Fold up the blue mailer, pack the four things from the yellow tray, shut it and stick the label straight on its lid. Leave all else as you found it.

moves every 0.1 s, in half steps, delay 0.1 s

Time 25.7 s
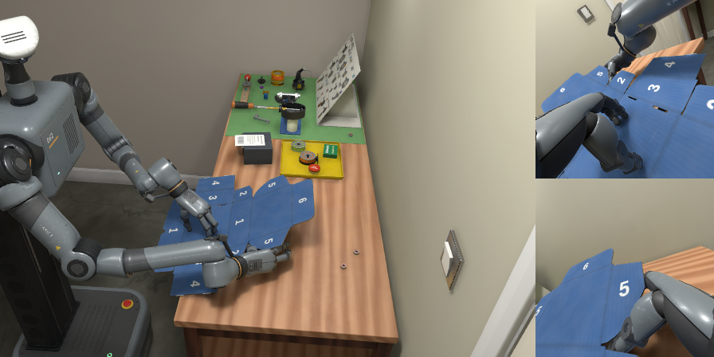C537 R506759510518543588598492485096t515489622i529606623m506607625r487540567e384736473 L453766535512599494413513548065t518496624i527413625m506416623r487460567e372744617

R446476502511488509500t503497499 L501528501t499497500
R443486505505488509500t504496499 L499532501502500509500t498496500m500490503
R450496504501492507500t504493498
R464506502501496504500t504492498 L500532503t498496500m500490503
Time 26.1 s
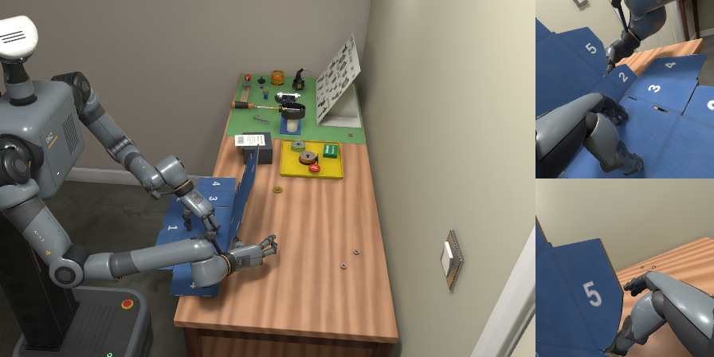C537 R493753511508538592600499492096t516492623i529606623m506607625r487540567e375740469 L453767535502600494412505547066t518496623i527413625m506415623r487460567e376743615

R474510501t503491497 Lt498496500m500490503
R482510500501498501500t502491497 Lt498495500m500489503
R490510501t502490497
R500506500t501490497 Lm500488502
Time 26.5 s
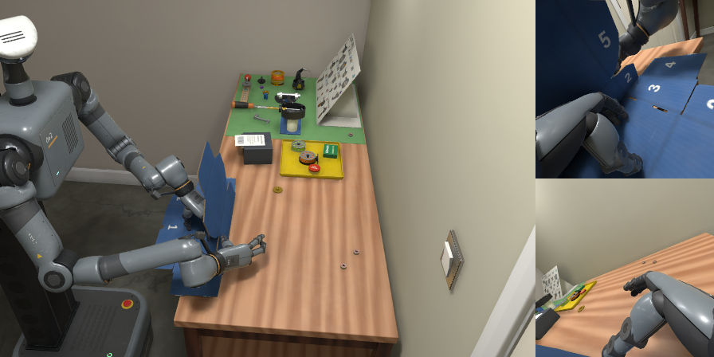C537 R487754511506537593600500494096t519489623i529606623m506607625r487540567e370742468 L453767535501600495412504547066t517496623i527413625m506414625r487460567e376743615

Rt500492497 Lt498495500
Rt499493497 Lt498495501m500489501
Rt498494498 Lt498494501
R510506496t498501500i500498501m500497500 Lm500489501
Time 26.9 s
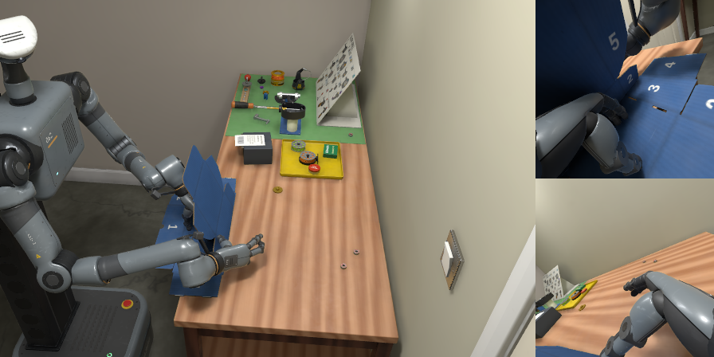C537 R486754511506537593600500494096t520485621i529606623m506607625r487540567e370742468 L453767535501600495412503547066t517495623i527413625m506413625r487460567e376743615

R535510482496500501500t497509502i499492501m500492500 L503534503
R562518464491500502500t497507502i499494501m500499500 Lt499494500
R569530445484500503500t498514503i499493501m500492500r500500499 Lm500493500
R557540428477498504500t500524503i499489502m500487500r500500497
